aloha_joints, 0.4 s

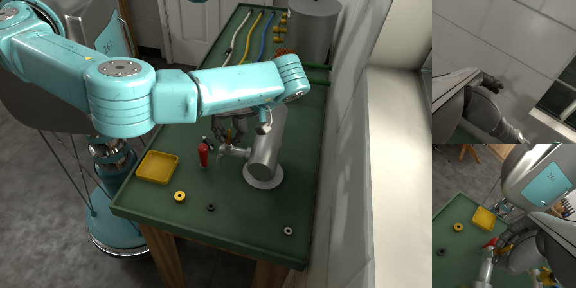R joints 100 41 -105 72 129 -98 -121, 458 -264 198, 0 0 -100, -87 50 0, 12, tips 15 34 124, 24 61 125, 6 60 124. L joints 78 7 -28 122 30 -102 108, 486 -4 551, 36 -86 -35, -92 -38 -1, 96, tips 15 12 123, 21 -106 124, 4 -106 125. Torso joints 332. Base. Camera 453 -746 704, -4 68 -74, 100 4 -2
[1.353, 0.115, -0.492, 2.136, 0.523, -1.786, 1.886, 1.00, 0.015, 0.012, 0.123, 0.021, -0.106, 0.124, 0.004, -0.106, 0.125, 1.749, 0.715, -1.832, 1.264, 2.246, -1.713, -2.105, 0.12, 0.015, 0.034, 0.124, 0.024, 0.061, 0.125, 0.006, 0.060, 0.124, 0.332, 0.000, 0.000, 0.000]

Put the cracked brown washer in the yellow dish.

[1.353, 0.116, -0.491, 2.137, 0.524, -1.786, 1.886, 1.00, 0.015, 0.012, 0.123, 0.021, -0.106, 0.124, 0.004, -0.106, 0.125, 1.797, 0.723, -1.799, 1.274, 2.265, -1.773, -2.064, 0.00, 0.016, 0.042, 0.122, 0.023, 0.056, 0.124, 0.006, 0.057, 0.123, 0.332, 0.000, 0.000, 0.000]
